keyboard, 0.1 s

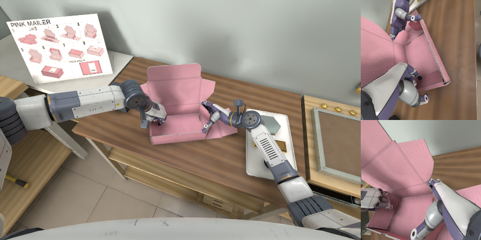R 78 601 440, -90 42 -12, -6 16 99, 96, tips 15 -36 106, 21 129 107, 4 131 108, -12 131 104, -31 125 83. L -117 611 412, -32 95 2, -88 -29 -37, 28, tips 15 -17 124, 14 -76 125, 6 -43 74, -10 -40 66, -21 -39 60. Base. Head 0 55. Camera 658, 0 81 58, 100 0 0

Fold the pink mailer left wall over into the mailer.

L> f1 x1
